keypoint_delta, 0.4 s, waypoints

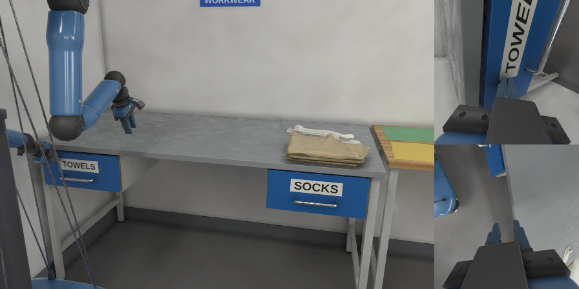R -349 407 1542, 11 91 41, 24 -42 87, 30. L -743 609 1722, 23 63 74, -16 77 -61, 3. Base. Camera 1319, 0 30 96, 100 0 0

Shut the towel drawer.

R500501502500499499500499499 L503504514502503496504496502 B500500500
